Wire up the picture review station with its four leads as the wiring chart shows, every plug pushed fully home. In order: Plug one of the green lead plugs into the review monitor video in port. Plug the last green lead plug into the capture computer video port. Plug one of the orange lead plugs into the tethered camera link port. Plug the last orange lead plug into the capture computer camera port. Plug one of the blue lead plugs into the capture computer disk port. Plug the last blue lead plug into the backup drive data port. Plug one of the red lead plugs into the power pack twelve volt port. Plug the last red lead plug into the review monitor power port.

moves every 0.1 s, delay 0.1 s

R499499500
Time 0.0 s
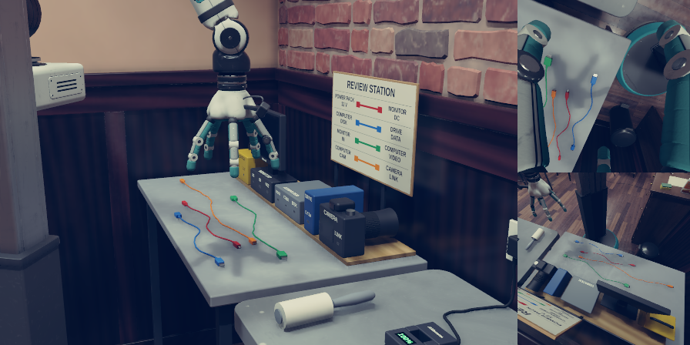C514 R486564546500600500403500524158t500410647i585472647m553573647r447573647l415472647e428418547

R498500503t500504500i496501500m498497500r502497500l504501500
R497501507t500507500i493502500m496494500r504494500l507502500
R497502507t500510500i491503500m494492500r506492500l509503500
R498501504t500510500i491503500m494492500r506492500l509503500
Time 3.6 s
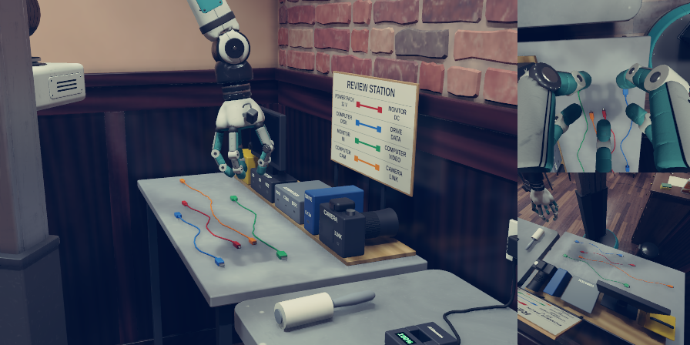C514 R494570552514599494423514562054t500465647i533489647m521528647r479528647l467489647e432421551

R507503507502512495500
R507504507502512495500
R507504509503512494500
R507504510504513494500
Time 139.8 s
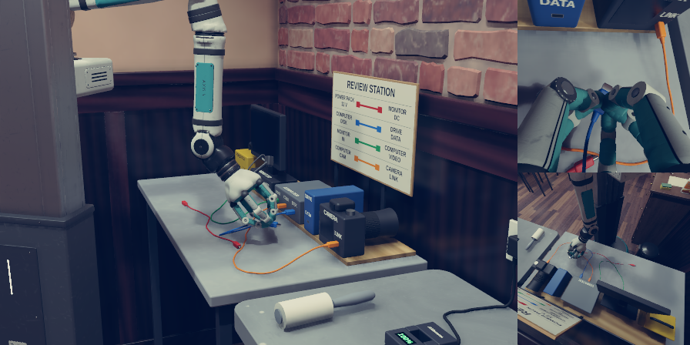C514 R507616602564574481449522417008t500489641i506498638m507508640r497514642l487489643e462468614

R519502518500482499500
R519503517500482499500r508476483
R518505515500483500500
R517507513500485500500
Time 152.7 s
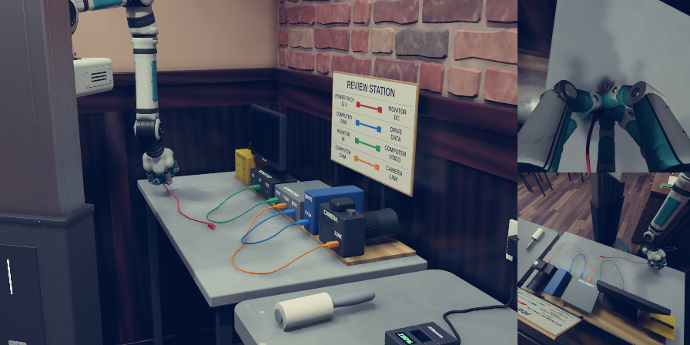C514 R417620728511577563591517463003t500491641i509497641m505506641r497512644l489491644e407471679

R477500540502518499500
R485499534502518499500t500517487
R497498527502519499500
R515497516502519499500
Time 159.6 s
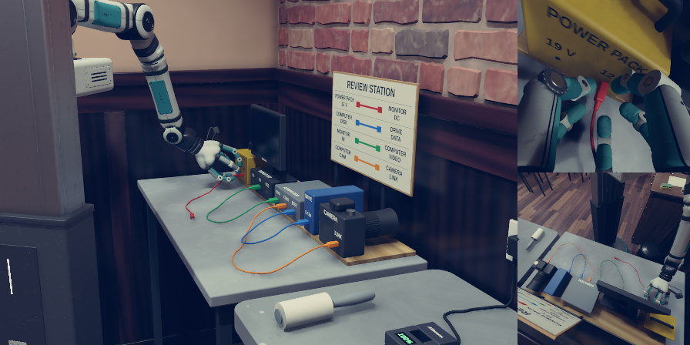C514 R477618741577560522507527404040t500472646i526491646m516522646r484523646l473490646e410492680

R497497498
hold
hold
R491491495t500501500r500499500l501501500
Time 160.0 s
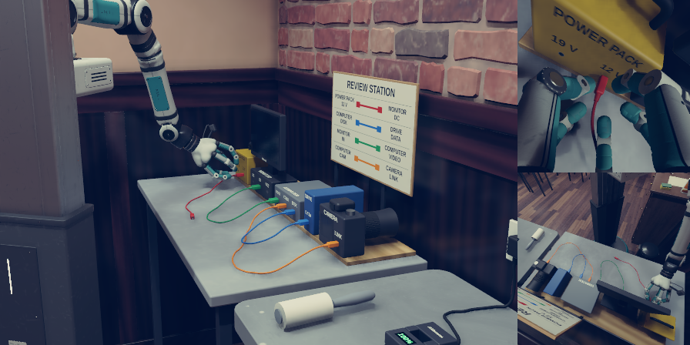C514 R474616741577560522507527404041t500472647i527491646m517523646r484523646l473491646e409489681

R482484489500501500500t500503499i497501499m498497499r502496499l503502499
R482485484501507501500t500501500i500500501m499500500r500499500l500501500
R486491479501514502500
R490495477501517503500i501500501m501501501l499500501
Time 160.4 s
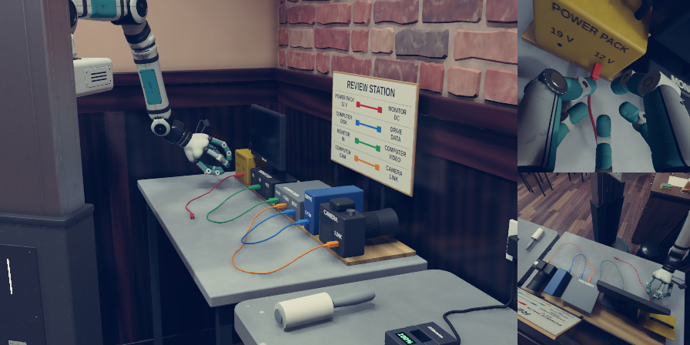C514 R468611735578560517500528404038t500473646i526491647m515522646r484521646l474492646e405482682

R492497476501518503500
R493497474501518503500
R493497474502518503500
R493497474502519503500
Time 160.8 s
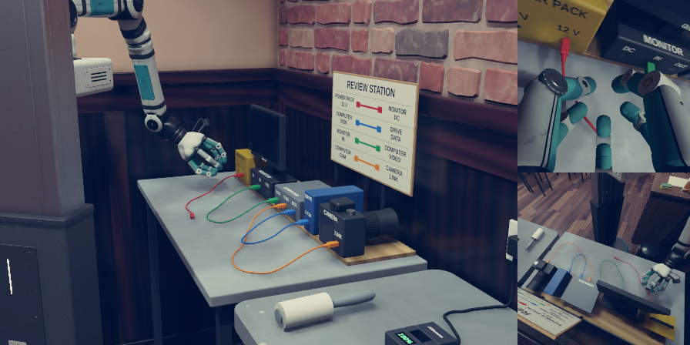C514 R464610723577564496470530409039t500473646i527491647m517522647r484522646l473492647e403478682

R493497475501519504500
R493498475501518504500
R494498474501518503500
R494498474502519503500
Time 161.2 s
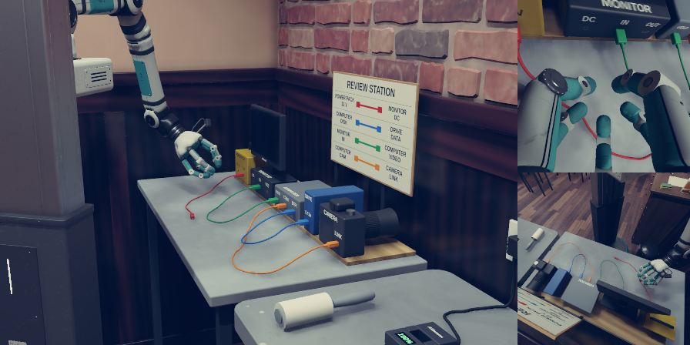C514 R460609711569568477445529422039t500473646i527491647m517522647r484522646l473492647e403475682

R494499475502519503500
R494500475501518503500
R493502474501518503500
R493503474501518504500
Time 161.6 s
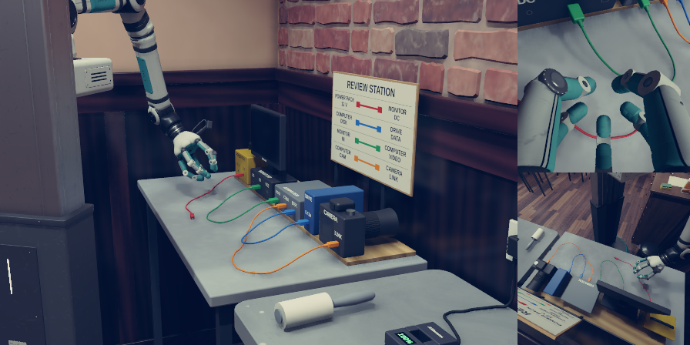C514 R458609702559571463427529438039t500473646i527491647m517522647r484522646l473492647e405474681

R494504475502518504500
R494504475502518503500
R494504474501518503500
R494504474501518503500
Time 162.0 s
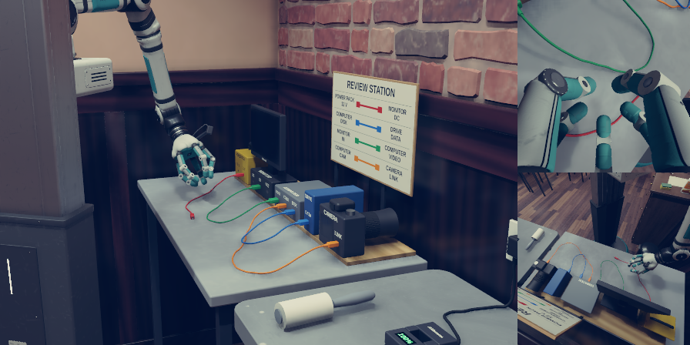C514 R454612690544575450411526462039t500473646i527491647m517522647r484522646l473492647e409473679

R494505474502518503500
R494505475502518503500
R494504475501518504500
R495504476501516504500
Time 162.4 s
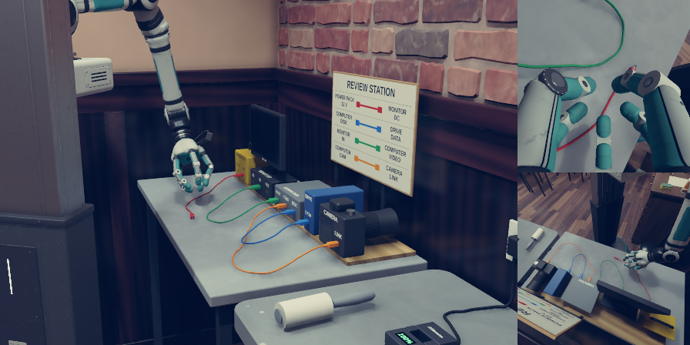C514 R450614678523578442403522491039t500473646i527491647m517522647r484522646l473492647e417473676

R496504479502514503500
R496502484501511502500
R497501489500508501500
hold
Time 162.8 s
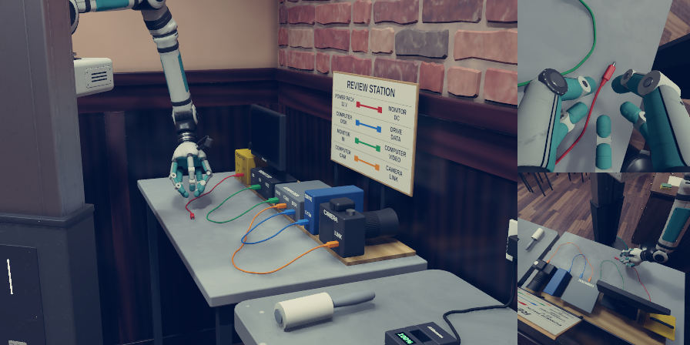C514 R448616671510580440402519508039t500473646i527491647m517522647r484522646l473492647e421472673

R499500498
hold
hold
R501505490501500500500
R503510481
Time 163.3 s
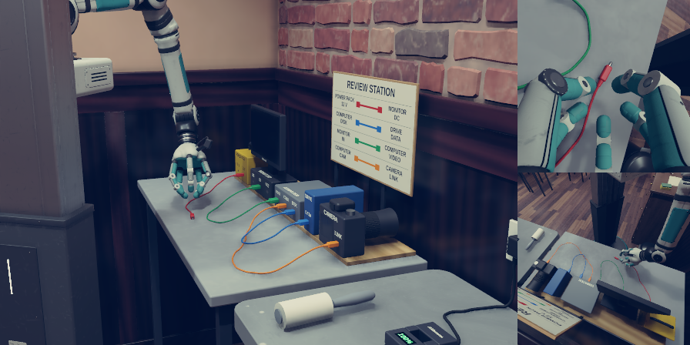C514 R448616670510580440402519509039t500473646i527491647m517522647r484522646l473492647e422473672

R504512478
R503512480
R502512483
R501511487
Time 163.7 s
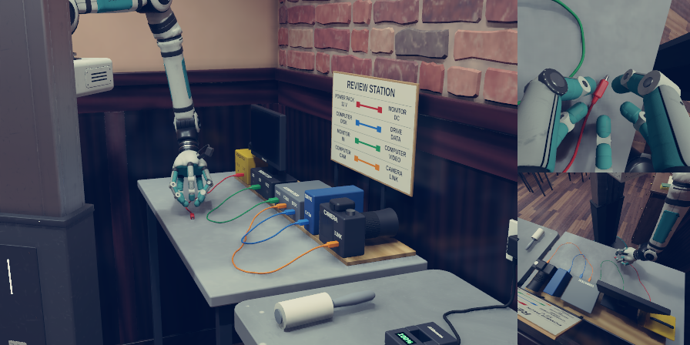C514 R450621662509580441402518509039t500473646i527491647m517522647r484522646l473492647e425475671

R501510490
R501509492t500502500i497501500m498498500r501499500l502500500
R501506495t500505500i494502500m496495500r503496500l506501500
R500503498t500508500i491503499m495493499r505494500l509502499
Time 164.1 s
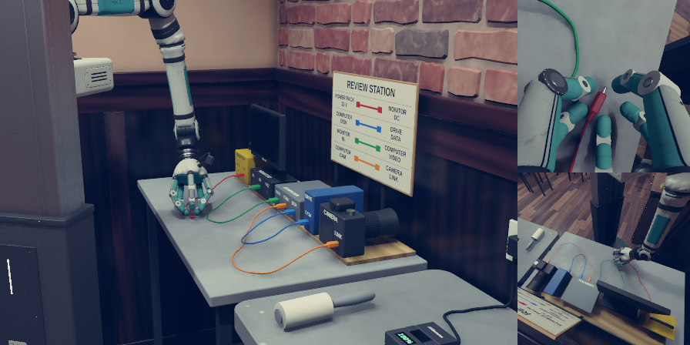C514 R450626657509580441402518509037t500474647i525492647m516522647r484522646l474492647e427479670

Rt500510500i494502499r506492500l507503500
R500501499t500505500i494502500m497495500r503496500l505502500
R500501499t500504500i495501500m497496500r499500500l499501500
Rt500501500i499500500m499500500r501497499l502502499
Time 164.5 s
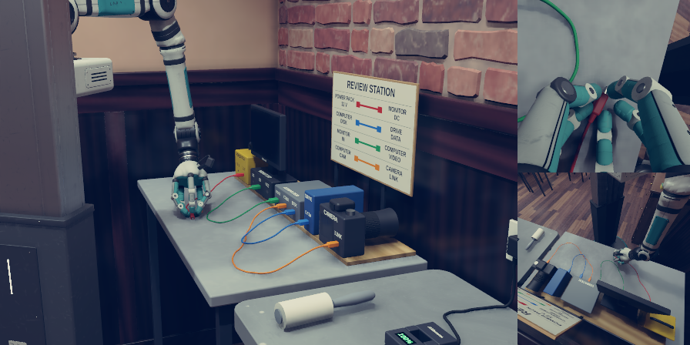C514 R450627657510580441402519509021t500483647i517494647m511515647r489517647l482493647e427480670

R499498499t500506497i493502495m496495495r505491495l509504495
R499495499t500511493i485505490m491488490r511483490l518507490
R499491500t500516489i479507484m487482485r514477483l524510483
R498488500t500511493i485505490m491488491r509481487l518510488
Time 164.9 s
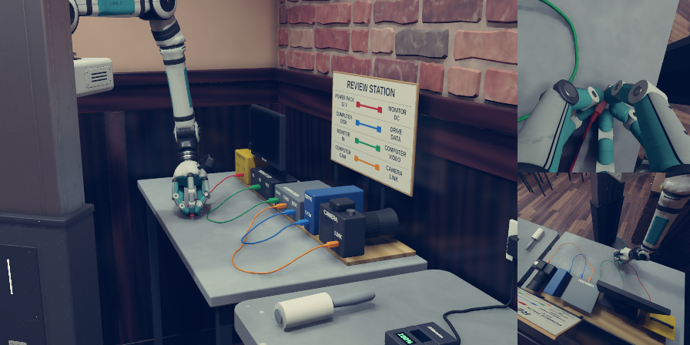C514 R450626657510580441402519509008t500490643i509497642m506508641r495514645l488492644e427478670

R496484500t500512492i484505488m490487489r510479484l520512485
R494482500
R496487500
hold
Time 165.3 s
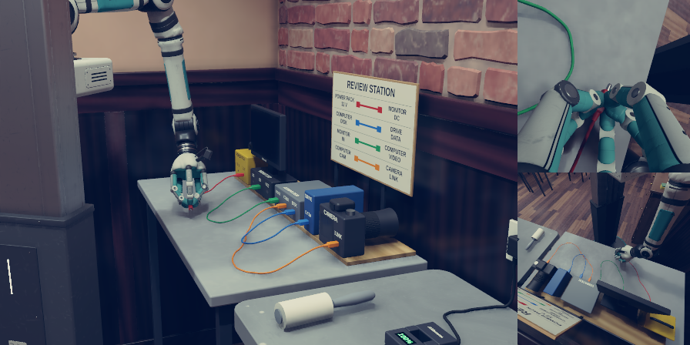C514 R448620658510580441402519509006t500491642i508497641m505508641r496513644l489492644e426472670

Rl519512485
hold
R500499500t500514490i480506484m488484485r511475480l523514481
R502497504500496500500t500519486i475508478m485479479r515471473l528516474
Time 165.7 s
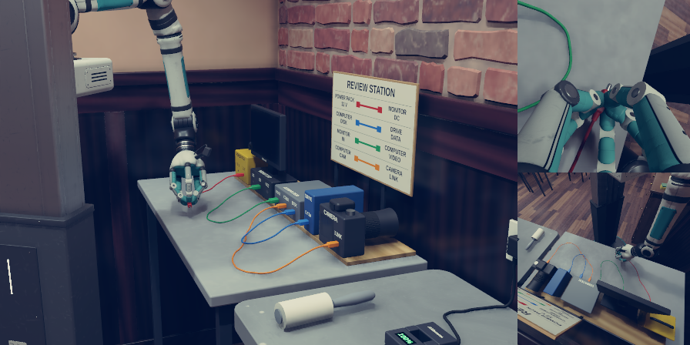C514 R448619658510580441402519509006t500491642i508497641m505507641r496513644l489492644e426472670

R505495510500491500500t500519485i474508477m484478478r515470472l529517473
R508493516500486499500i474508477r516471472l530516472
R510492520499483498500t500517488i477507480m486481481r514473476l528515476
R511492522499482498500t500511492i483505487m490486488r510478483l521512483
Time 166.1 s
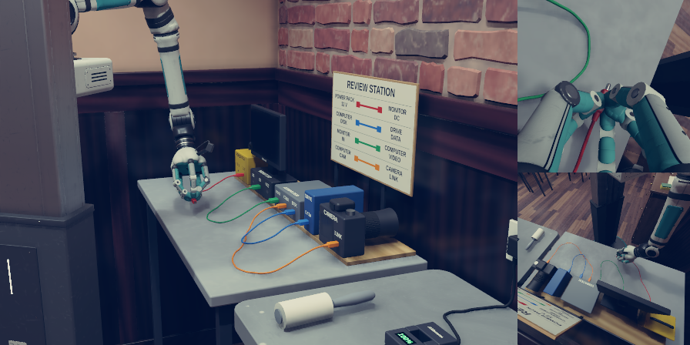C514 R451617663520580443402519493004t500492642i508498641m505507641r497513644l489492644e423471671

R511493523499482499500
R511494523500482499500
R512495522500482498500
R512497522499481498500t500512492
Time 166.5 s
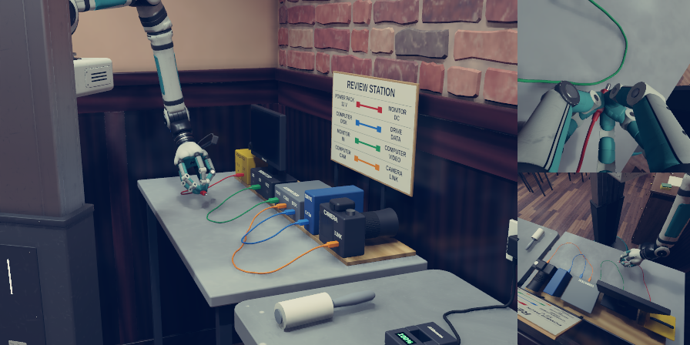C514 R458614675538578451409521464005t500492642i508497641m505507641r496513644l489492644e417470674

R511499523499481499500
R511500523500482499500
R512500523500482498500t500513491i481506485m489485486r511477481l523513481
R512500522500482498500
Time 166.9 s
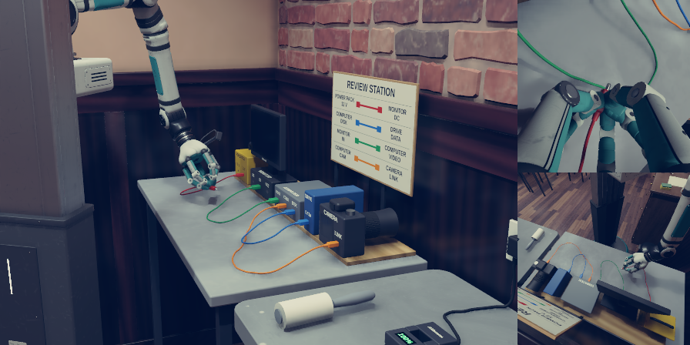C514 R463614686552577462423522440005t500492642i508497641m505507641r496513644l489492644e415471676

R512501522500481499500t500514490i480507484m488484485r512476480l524514480
R512501523499481499500t500517488i477508480m486481482r514473476l527515476
R512500523499482499500t500519486i474508477m484479478r516471472l530516472
R512500522500482498500
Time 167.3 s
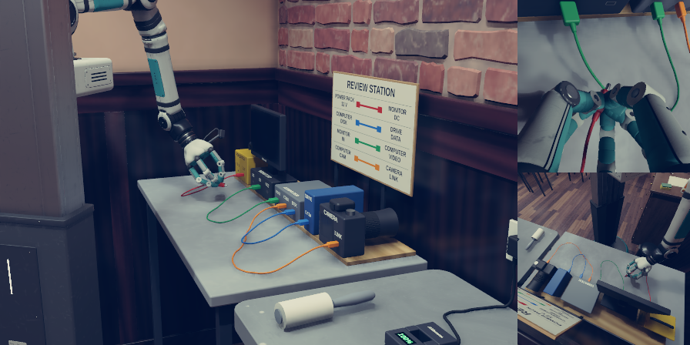C514 R469615697561575477443522421004t500492642i508498641m505507641r497513644l489492644e414473677

R513500522500481498500t500516488i476507480m486481481r514473476l527515476
R513500522500481499500t500512492i482506486m489485487r511477482l522513482
R513500522500482499500t500515489i478507482m487482483r513474478l525514478
R514502521500482499500t500517487i475508479m485480480r515472474l528515474
